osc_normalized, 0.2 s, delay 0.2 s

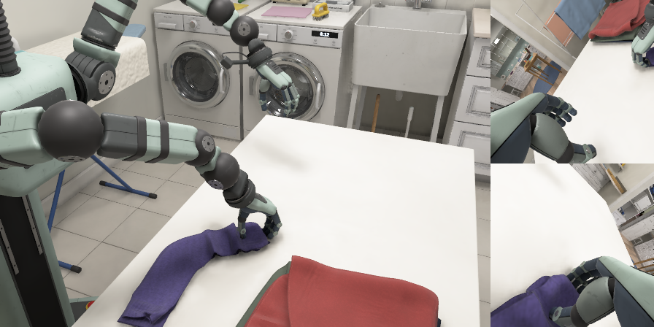R 545 121 15, -6 -7 -100, 67 74 -9, 42, tips 13 10 104, 18 66 105, 3 62 105, -11 63 102. L 497 371 195, 0 1 -100, -99 16 0, 49, tips 12 -8 105, 18 -70 106, 3 -70 105, -11 -71 102. Base. Camera 825 -594 640, -34 79 -51, 92 39 -1

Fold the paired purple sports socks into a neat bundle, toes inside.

[-0.007, -0.014, 0.001, -0.025, 0.015, -0.001, 0.36, -0.001, 0.002, 0.000, 0.000, 0.000, 0.000, 0.000, -0.010, 0.000, 0.000, -0.011, 0.000, 0.000, 0.000, 0.000, 0.000, 0.000, 0.000, -0.23, 0.000, 0.000, 0.000, 0.000, 0.000, 0.000, 0.000, 0.000, 0.000, 0.000, 0.000, 0.000, 0.000, 0.000, 0.000]
